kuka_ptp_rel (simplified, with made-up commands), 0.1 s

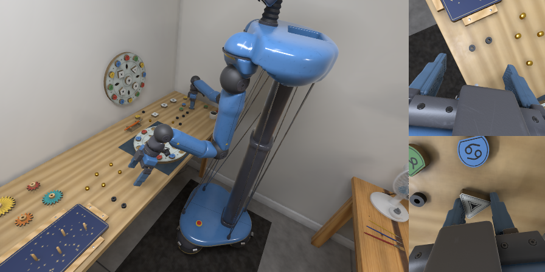R joints 33 13 83 0 -96 -44, 448 -453 18, 0 0 -100, 20 -98 0, 42. L joints 44 -7 133 -1 -94 1, 356 487 187, 36 38 -85, 72 -70 0, 94. Torso joints 774. Base. Camera -11 982 880, 17 -78 -61, -94 -32 15

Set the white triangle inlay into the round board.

R: PTP_REL {A1 -0.19, A2 -0.01, A3 1.11, A4 0.00, A5 -1.09, A6 0.19}
R: GRIP(29.4)
